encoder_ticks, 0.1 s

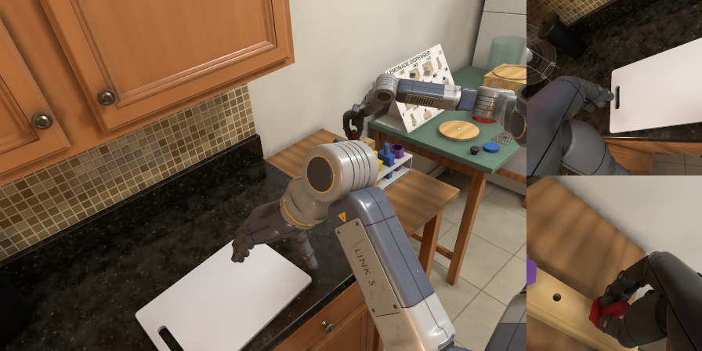R joints 72 72 -77 83 48 -70 38, 547 -474 115, -1 0 -100, 88 -48 0, 9, tips 15 33 124, 24 55 125, 6 59 125, -10 40 65, -21 39 59. L joints 58 93 -51 99 75 -99 35, 497 274 336, 0 0 -100, -100 0 0, 96, tips 15 12 123, 21 -106 124, 4 -106 125, -13 -107 122, -28 -104 102. Torso joints 621. Base. Camera 291 616 795, 42 -69 -59, -90 -42 -15
2869,2868,1172,2993,2595,1248,2479,9,15,33,124,24,55,125,6,59,125,-10,40,65,-21,39,59,2712,3106,1464,3172,2903,927,2442,96,15,12,123,21,-106,124,4,-106,125,-13,-107,122,-28,-104,102,621,0,0,2048

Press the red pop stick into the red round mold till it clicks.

2858,2923,1217,3006,2642,1187,2475,0,16,40,122,23,52,124,6,55,124,-10,40,63,-20,39,56,2713,3103,1463,3173,2902,928,2442,96,15,12,123,21,-106,124,4,-106,125,-13,-107,122,-28,-104,102,623,0,0,2048
